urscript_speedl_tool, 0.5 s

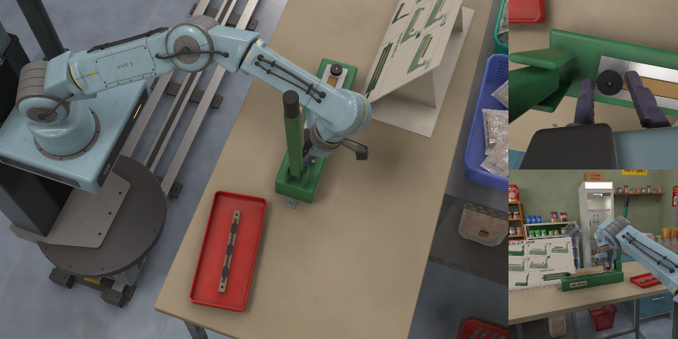R 80 1237 667, -34 94 0, -3 -1 100, 37. Base. Camera 1329, -3 89 46, 100 3 0

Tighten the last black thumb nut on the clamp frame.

speedl(in_tool([-0.027, 0.019, -0.009, 0.69, 0.00, -1.92]), a=5)
rq_move(123)
set_base([0.000, 0.000, 0.000])
